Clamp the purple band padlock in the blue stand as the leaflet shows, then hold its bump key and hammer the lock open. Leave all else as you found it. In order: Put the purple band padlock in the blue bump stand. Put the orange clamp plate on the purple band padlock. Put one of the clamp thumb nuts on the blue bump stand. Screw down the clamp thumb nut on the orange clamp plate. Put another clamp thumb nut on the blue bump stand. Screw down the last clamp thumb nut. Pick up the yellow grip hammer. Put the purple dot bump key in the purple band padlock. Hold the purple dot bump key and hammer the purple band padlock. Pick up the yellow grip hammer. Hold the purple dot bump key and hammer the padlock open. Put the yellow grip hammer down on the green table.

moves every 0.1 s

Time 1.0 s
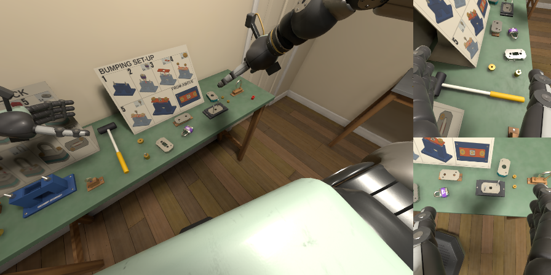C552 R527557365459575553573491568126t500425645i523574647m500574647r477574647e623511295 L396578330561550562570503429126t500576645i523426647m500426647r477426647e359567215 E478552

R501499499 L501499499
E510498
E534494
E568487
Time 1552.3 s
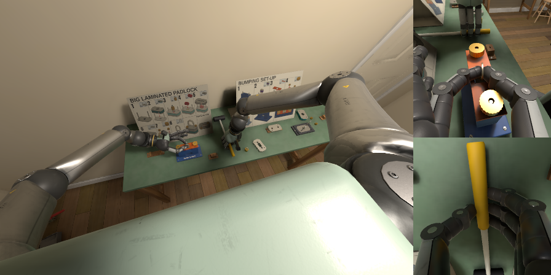C558 R536682351495600503403496475012t500485644i523514646m500514646r477514646e597565330 L473661338594534502501503400000t500508644i523423646m500494645r477422645e390597270 E484558

R504496500498500513500
R505496501498500516500
R505496501497500518500
R506496501496499519500e524499482
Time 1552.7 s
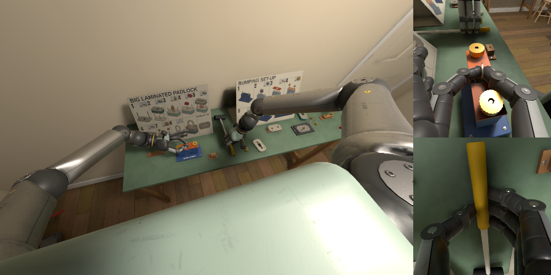C558 R537681351473596499407473476012t500485644i523514646m500514646r477514646e608565322 L473661338594534502501503400000t500508644i523423646m500494645r477422645e389597270 E484558

R507496501496499520500e520499484
R507495501496499520500
R507495501496499520500
R507495501495500519500
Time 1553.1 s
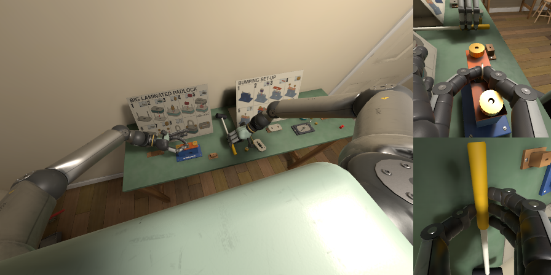C558 R539678352446584492419446477012t500485644i523514646m500514646r477514646e616565316 L473661338594534502501503400000t500508644i523423646m500494645r477422645e389597270 E484558

R507495501494500519500
R507494501493500519500
R507493501492500518500
R506492501492500517500
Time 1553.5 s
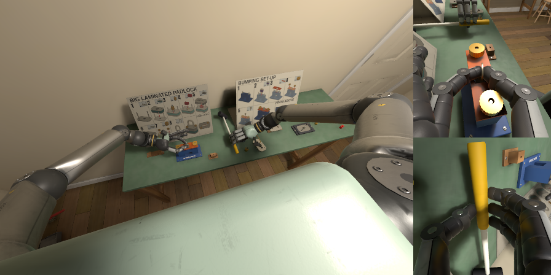C558 R542676353426565484437424484012t500485644i523514646m500514646r477514646e617570313 L473661338594534502501503400000t500508644i523423646m500494645r477422645e389597270 E484558

R506492501492500518500
R505491501491500518500
R505490501490501517500
R505489501490502517500
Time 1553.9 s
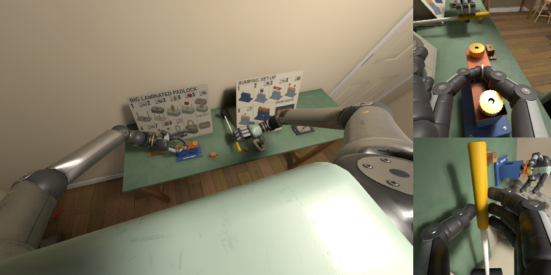C558 R544672354411540477459409497012t500485644i523514647m500514646r477514646e614578313 L473661338594534502501503400000t500508644i523423646m500494645r477422645e389596270 E484558

R505488500490502517500
R506486500490502517500
R506483499491502517500
R505478489495501516500
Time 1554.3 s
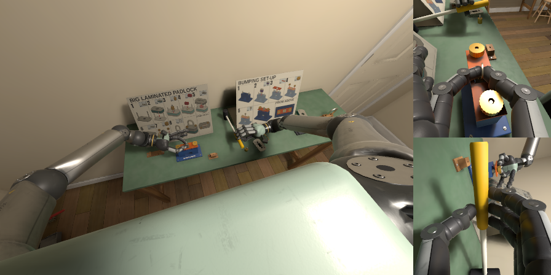C558 R547665354404513476483402512012t500484644i523515647m500514646r477513646e610588311 L473661338594534502501503400000t500508644i523423646m500494645r477422645e389596270 E484558

R504474477499500514500
R504474466502499509500
R504477460504498504500
R503479459506497502500
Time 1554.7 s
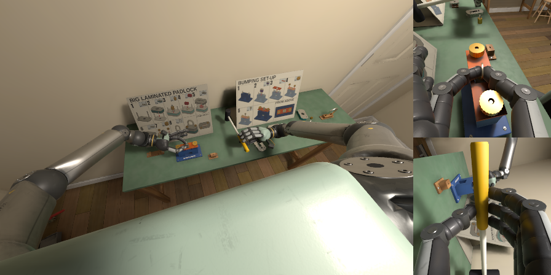C558 R548655342403500475497401511012t500484644i523515647m500514646r477513646e620584302 L472661338594534502501503400000t500508644i523423646m500494645r477422645e389596270 E484558

R502482462506497502500
R501484467505497502500
R501485471504498501500
R502487474503498501500
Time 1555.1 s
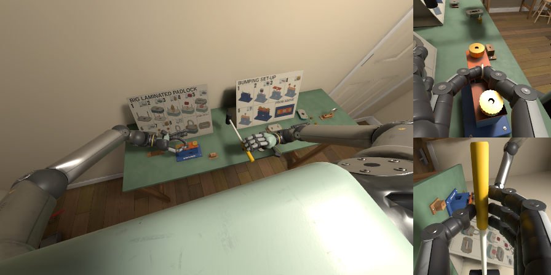C558 R549648327404500471498400504012t500484644i523515647m500514646r477513646e629575295 L473661338594534502501503400000t500508644i523423646m500494645r477422645e389596270 E484558

R502490478503498501500t500521490i500487495m500487495r500490496
R501491482503498501500
R500493486503499501500
R500496492
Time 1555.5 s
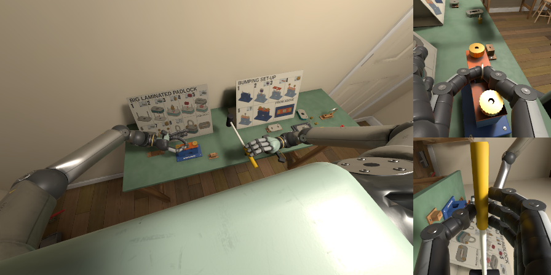C558 R550645320405500469499400501012t500484644i523515647m500514646r477513646e632570292 L473661338594534502501503400000t500508644i523423646m500494645r477422645e389596270 E484558

R499498497
hold
hold
R491498493502499500500
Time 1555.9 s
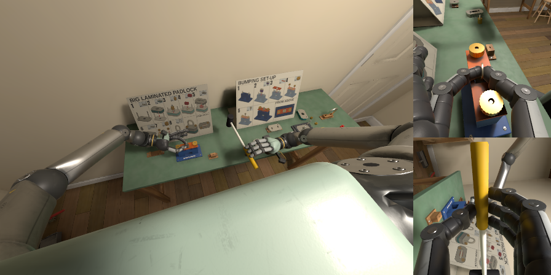C558 R550644319405501469499400500012t500484644i523515647m500514646r477513646e632570292 L473661338594534502501503400000t500508644i523423646m500494645r477422645e389596270 E484558

R482498488
R474497484502499501500
R468497480503499501500
R463497476504500501500
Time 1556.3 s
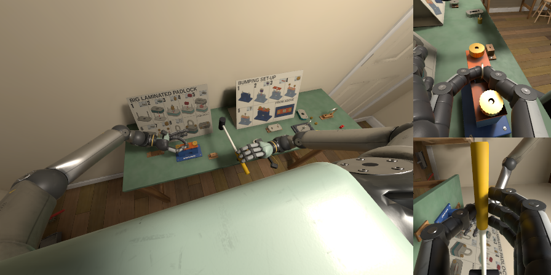C558 R538644312405501468500400497012t500484644i523515647m500514646r477513646e632571292 L473661338594534502501503400000t500508644i523423646m500494645r477422645e389596270 E484558

R459496474504500501500
R457495473504499500500e495506505
R457495473504499500500e493509507
R459496474504500501500e493511506
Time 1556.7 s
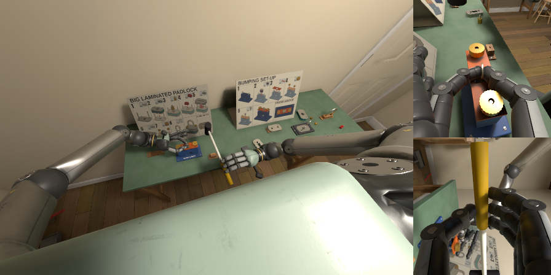C558 R519643300406501467501400492012t500484644i523515647m500514646r477513646e630574294 L473661338594534502501503400000t500508644i523423646m500494645r477422645e390596270 E484558

R461496475503500501500
R465497479502500500500 Lt500478486m500527484
R467500483502500500500
R471502489
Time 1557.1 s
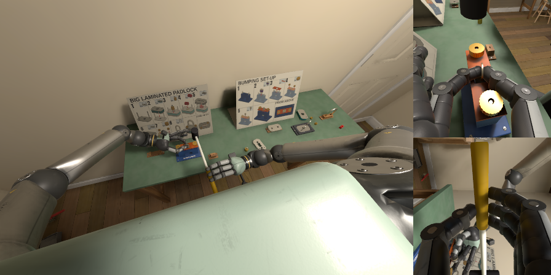C558 R504642292406502467502401490012t500484644i523515647m500514646r477513646e626580296 L473661338594534502501503400000t500507644i523423646m500494646r477422645e389597270 E484558

R474503492
R480504494
R485503496
R492501497
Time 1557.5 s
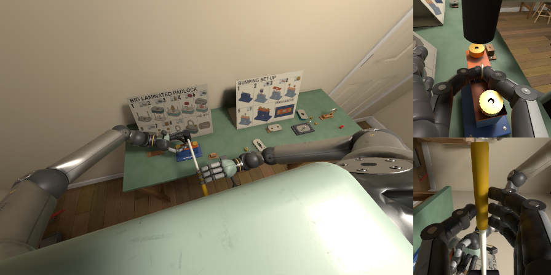C558 R496644291406502467502401489012t500484644i523515647m500514646r477513646e622587298 L473661338594534502501503400000t500507644i523423646m500494646r477422645e390597270 E484558

hold
hold
Ri500486494
R499499499501500501500
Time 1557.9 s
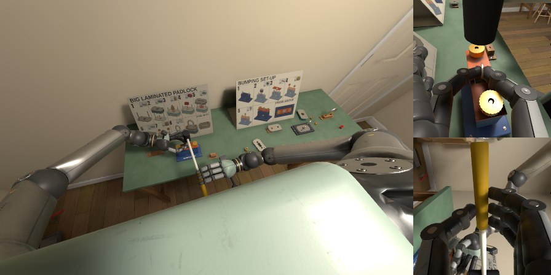C558 R496644290406502467502401489012t500484644i523515647m500514646r477513646e621587298 L473661338594534502501503400000t500507644i523423646m500494646r477422645e390597270 E484558

R498500498500500505500
R497501497498500510500
R497501496497499512500
R497500497497499511500
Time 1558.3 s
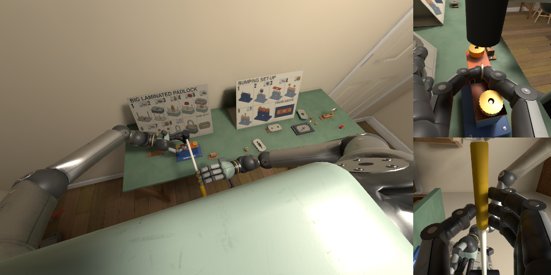C558 R495644290407488466516401493012t500484644i523515647m500514646r477513646e618592297 L473661338594534502501503400000t500507644i523423646m500494646r477422645e390597270 E484558

R498500498499499507500
hold
hold
hold
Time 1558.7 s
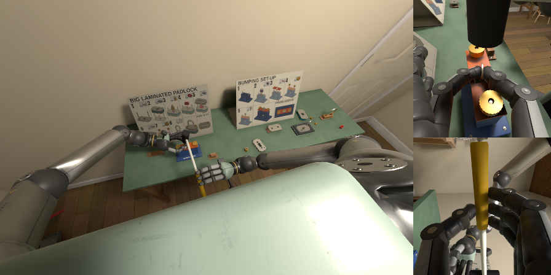C558 R495644289407484466519402494012t500484644i523515647m500514646r477513646e616595297 L473661338594534502501503400000t500507644i523423646m500494646r477422645e390597270 E484558

R500477495507501503500 L501500496501485500500
R500455491514502507500 L501500494501470500500e475527429
R494435492521504509500 L499498494500478500500
R486420498526505510500e515468506 L499499498500500500500
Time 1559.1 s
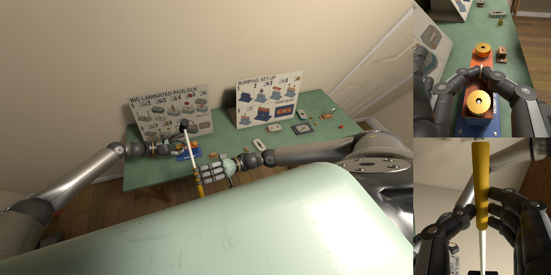C558 R493623288408483466528409471012t500484644i523515647m500514646r477513646e622587298 L473661338590534526526504404000t500505643i523423646m500492647r477422645e383603253 E484558

R491459502513502505500 L500499502500510499500t500481488m500530482
R505537500488497496500
R512584500474495492500 L500499500500502500500
R512589504472495491500
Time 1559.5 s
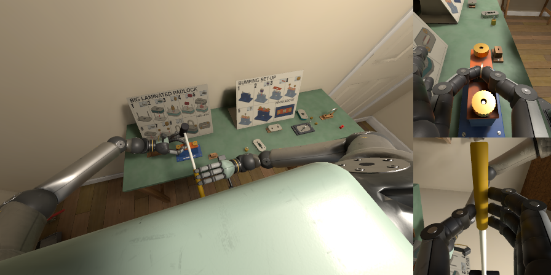C558 R494638288408481466524404488012t500484645i523515646m500514646r477513646e620590297 L473661337592533518518504402000t500506643i523423646m500493646r477422645e384601258 E484558

R510587509472495490500
R509583512474495490500
R511532507490498496500
R515464498511502503500i500497499m500486494r500478492e525471504
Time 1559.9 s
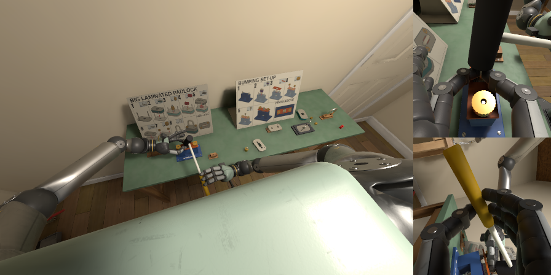C558 R499659292408480466517402511012t500484645i523509644m500514646r477520648e609605295 L473661337593533518518504402000t500506643i523423646m500493646r477422645e385601258 E484558

R519423493524505507500i500499500r500475491e546443504
R514426492523505507500i500492497r500485494e538448500 L500499500500502500500
R492474495508501503500t500521490i500485494r500493498 L500499501500511500500
R474517499494498499500 L500499502500517500500
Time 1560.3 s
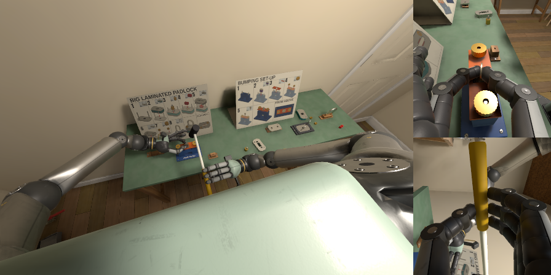C558 R500640290408482465523403490011t500484645i523515646m500514646r477513646e621588298 L472661338594533509508504400000t500506643i523423646m500493646r477422645e386599264 E484558

R479522502492499498500 L500499502500512500500
R492508500
R500500497
hold
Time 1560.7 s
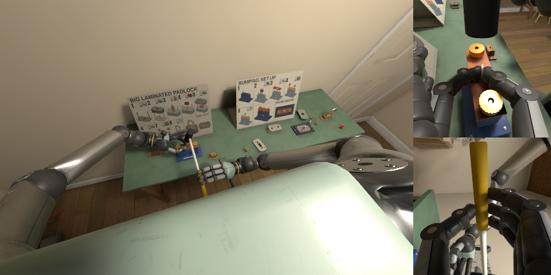C558 R496644290408482466521402495011t500484645i523514646m500514646r477513646e617595297 L473661338594534502501504400000t500507643i523423646m500494646r477422645e389596270 E484558

hold
hold
R500499501
hold
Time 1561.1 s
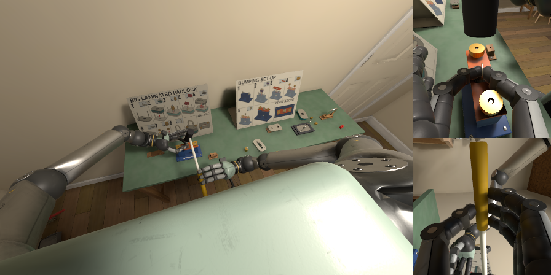C558 R496644291408482466521402495011t500484645i523514646m500514646r477513646e617595297 L473661338594533502501504400000t500507643i523423646m500494646r477422645e389596270 E484558

hold
R501500500 L500499499500499500500
R508499502501499498500 L501500497500491500500
R517498505501499497500 L501500496500482500500
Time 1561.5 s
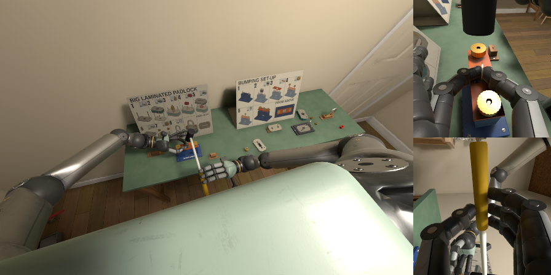C558 R499644291408484465519402495011t500484645i523514646m500514646r477513646e618593297 L473661337594534511510504401000t500507643i523423646m500494646r477422645e387598266 E484558

R526497508501499495500 L500499495500478500500
R532496511501499494500 L500499495500480500500t500480489m500529481
R538496514501499494500 L500499497500488500500
R542497515501499493500 L500499498
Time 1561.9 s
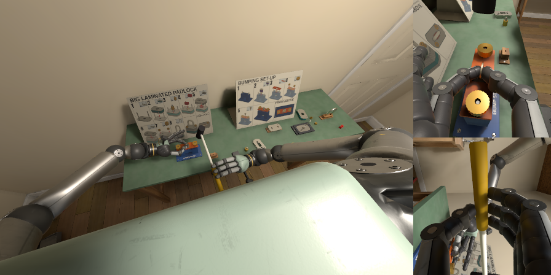C558 R513643297407492464510401495011t500484645i523514646m500514646r477513646e625583296 L473661337588534532532504405000t500506642i523423646m500494646r477422645e383605249 E484558

R542496516501499492500i500487495m500487495r500490496 L500499499500499499500
R540496514501499493500
R535496512501498494500
R531497511501499494500
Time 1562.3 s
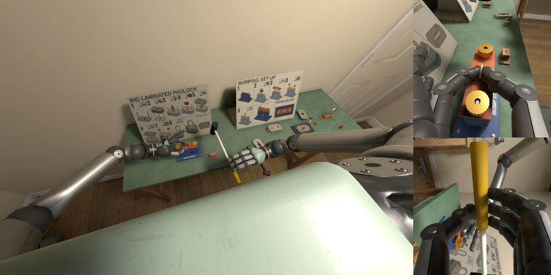C558 R531642304407503463499400494011t500484645i523514646m500514646r477513646e631571293 L473661337589534532533504406000t500506642i523423646m500494646r477422645e383605248 E484558

R525497509501499495500 Lt500482490m500530480
R521497507501499496500
R517498505501499497500
R513498503501499498500
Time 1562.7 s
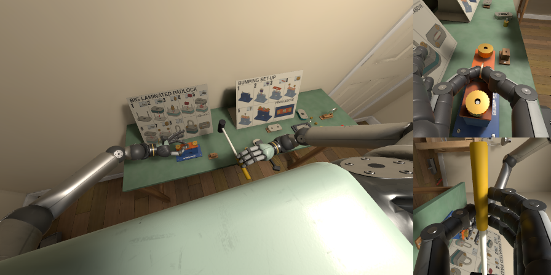C558 R540641307408509462493400494011t500484645i523514646m500514646r477513646e633565291 L473661337589534532533504406000t500506643i523423646m500494646r477422645e383605248 E484558

R506499501
R502499500
hold
R499499499
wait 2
R499499498
Lt500482491m500531479
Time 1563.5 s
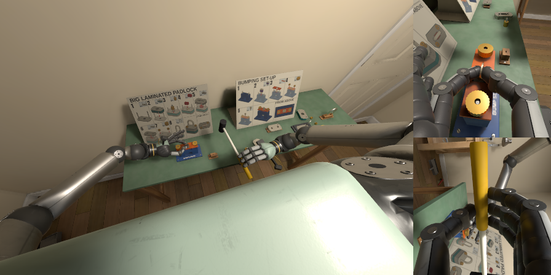C558 R541641307408509462493400494011t500484645i523514646m500514646r477513646e634565291 L473661337589534532533504406000t500506643i523423646m500494646r477422645e383605248 E484558

R499499498
R499499498
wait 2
Lt500491496m500517491
Lt500500499m500501500
Lt500501500m500499500
hold
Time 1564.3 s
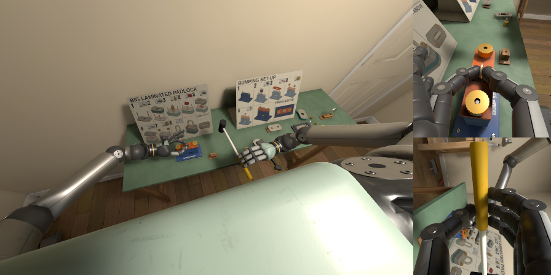C558 R541641307408509462493400494011t500484645i523514646m500514646r477513646e634565291 L473661337589533532533504406000t500508643i523423646m500491647r477422645e383605248 E484558

Lt500501500m500500499
Lm500500499
Lt500505500i500498499m500496499r500498499
Lt500510501i500487493m500492500r500488494
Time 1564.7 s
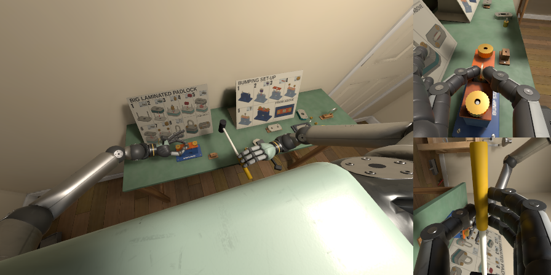C558 R541641307408509462493400494011t500484645i523514646m500514646r477513646e634565291 L473661337589533532533504406003t500511643i523422645m500489646r477421644e383605248 E484558

Lt500510501i500486492r500483491
Lt500505501i500486492m500496500r500484490
Li500487491m500499500r500489492
Li500489492r500493494
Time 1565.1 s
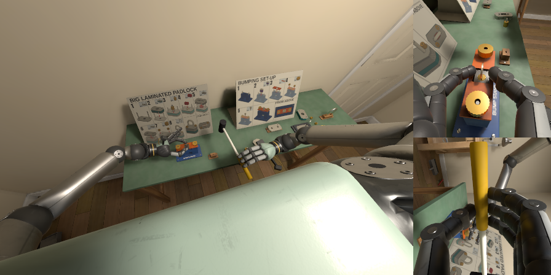C558 R541641307408509462493400494011t500484645i523514646m500514646r477513646e634565291 L473661337589533532533504406016t500518645i523403634m500484646r477404635e383605248 E484558

Li500493494r500492493
Li500496496
Li500498498r500496496
Lr500496496
hold
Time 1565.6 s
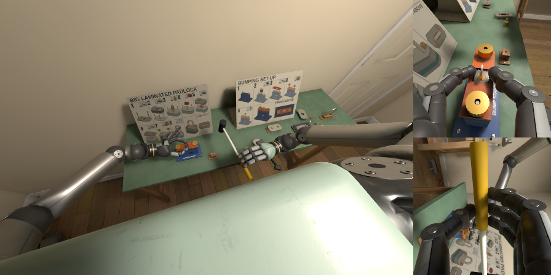C558 R541641307408509462493400494011t500484645i523514646m500514646r477513646e633565291 L473661337589533532533504406016t500518645i523398629m500484646r477401632e383605248 E484558

Lr500496496
hold
L499499498500500501500
L499499498500500502500
L500499499500500503500
L500498499499500505500
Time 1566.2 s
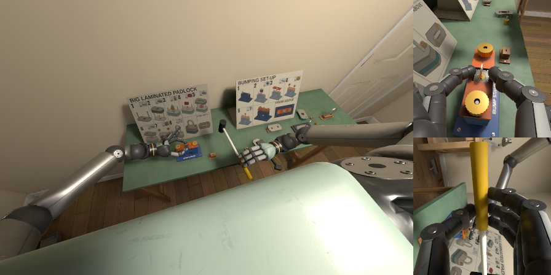C558 R541641307408509462493400494011t500484645i523514646m500514646r477513646e634565291 L473661337588536532533504406016t500518645i523398629m500484646r477401632e382605248 E484558

L500498499498500507500e496492506
L500498499498500509500
L501497499497500511500
L501496499497500513500
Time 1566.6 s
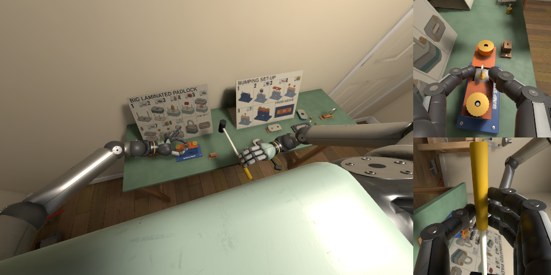C558 R541642307408509462493400494011t500484645i523514646m500514646r477513646e634565291 L473661337582548531532505406016t500518645i523398629m500484646r477401632e381602250 E484558

L502496499496500514500
L502497498496500515500
L502497499496500517500
L502497499495500518500
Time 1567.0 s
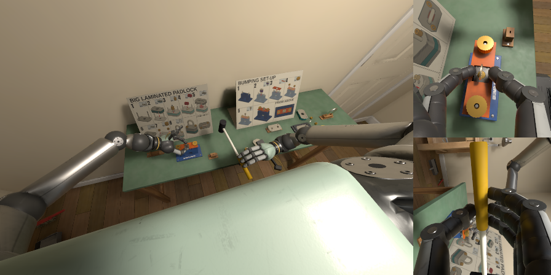C558 R541642307408509462493400494011t500484645i523514646m500514646r477513646e633565291 L473660337569567528531507405016t500518645i523398629m500484646r477401632e381598257 E484558

L503496499495500518500
L502497500495500519500
L502497500495500519500
L503498499496500518500e521485537
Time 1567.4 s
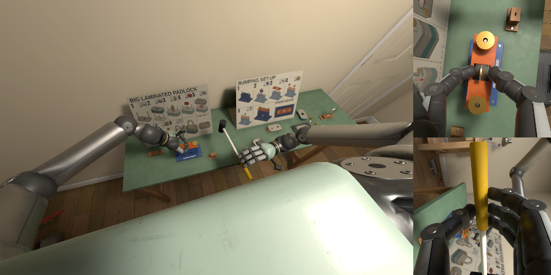C558 R541642307408509462493400494011t500484645i523514646m500514646r477513646e633565291 L474659337547585522529508405016t500518645i523398629m500484646r477401632e386593270 E484558

L503498499496500518500
L502498499495500518500
L502499499495500516500e529484534
L503499499496500515500e528479532
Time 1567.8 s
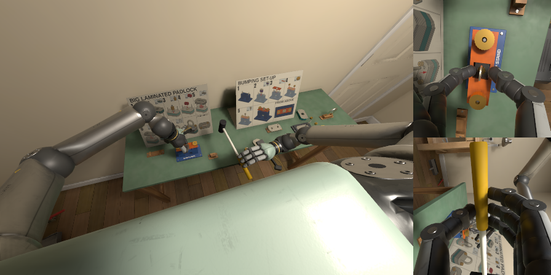C558 R540642307408509462493400494011t500484645i523514646m500514646r477513646e633565291 L474659337524596516527509404016t500518645i523398629m500484646r477401632e397587285 E484558

L502499499497500514500e528476531
L501499499497500512500e527476527
L501499498497500510500e523479521
L501499499498500509500
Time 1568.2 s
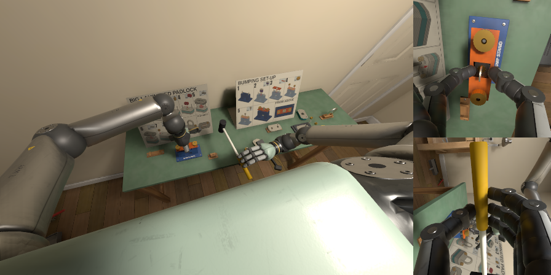C558 R540642307408509462493400494011t500484645i523514646m500514646r477513646e633565291 L475659337506599512525510404016t500518645i523398629m500484646r477401632e407577296 E484558

L500500499499500506500e517488512
L501500498499500504500
L499499499e506492505
hold
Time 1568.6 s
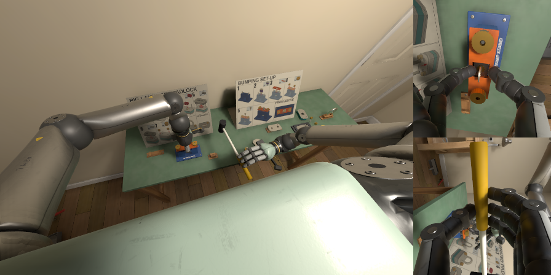C558 R540642307408509462493400494011t500484645i523514646m500514646r477513646e633565291 L475660337499599510525510404016t500518645i523398629m500484646r477401632e412573299 E484558

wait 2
L500499498
Lt500499500m500501500r500497497
L499499498m500503499
L497499499500501500500t500495498i500503503m500509497r500499499e499495501
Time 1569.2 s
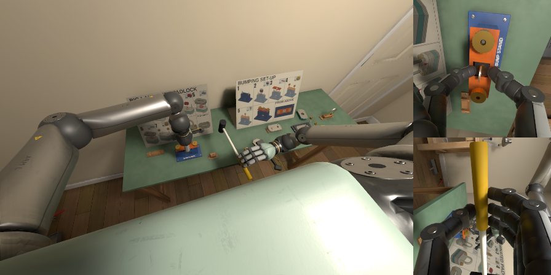C558 R540642307408509462493400494011t500484645i523514646m500514646r477513646e633565291 L475660337499599510525510404014t500517645i523398629m500485646r477401633e412572299 E484558

L497499499t500500501i500499500m500501500r500496496e500493502
Lt500496499i500502501m500504499r500497497
Lt500493498i500504503m500508497r500500499
Lt500500501i500498498m500497501r500498498
